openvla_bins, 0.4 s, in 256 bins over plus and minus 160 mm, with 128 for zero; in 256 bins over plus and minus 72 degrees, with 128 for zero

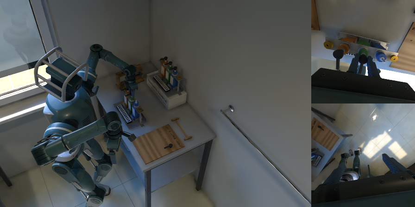R -177 215 1349, -1 69 72, -11 72 -69, 110. L -166 -70 2073, -1 69 72, 49 63 -60, 24. Base. Camera 1640, 1 -69 -72

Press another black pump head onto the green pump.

128 128 128 128 128 128 255 128 130 129 128 128 128 90 128 128 128
